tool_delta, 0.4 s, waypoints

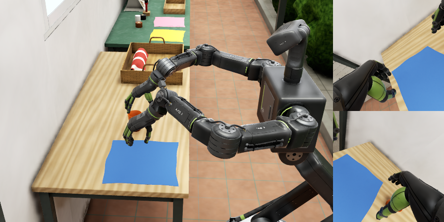R -101 881 1494, -1 100 1, -100 -1 -4, 96, tips 15 -9 124, 21 102 125, 4 102 125, -13 102 122, -28 100 104. L -97 877 1262, -1 100 2, 100 1 -5, 40, tips 15 -20 124, 21 -74 126, 4 -74 125, -12 -75 122, -28 -77 109. Base. Camera 1061, 0 51 86, 100 -1 0

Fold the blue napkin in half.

R498499500500500500501t500500500i500501500m500500500r500500500l500502499 L502500499500500500499t500500500i500500500m500500500r500500500l500500500 B497528483
